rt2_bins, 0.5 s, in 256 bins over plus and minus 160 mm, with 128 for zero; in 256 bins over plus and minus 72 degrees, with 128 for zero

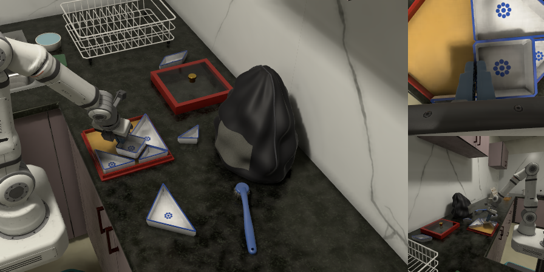R 414 111 70, 30 29 -91, 69 -72 0, 3. Base. Camera 74 -1092 1166, 36 66 -66, 89 -45 3

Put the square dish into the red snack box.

0 128 128 111 128 128 128 255 128 128 128
